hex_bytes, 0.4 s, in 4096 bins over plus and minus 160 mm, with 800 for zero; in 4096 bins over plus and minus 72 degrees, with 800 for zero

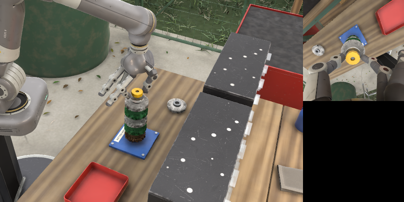R -3 749 955, 0 100 0, -86 0 -52, 47, tips 0 -37 176, 30 125 157, 0 34 178, -30 125 157. Camera 1012, 4 64 77, 100 -7 0

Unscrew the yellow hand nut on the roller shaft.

7F37FD7F57FE80BB5FB05800800800800800800800800800800800800
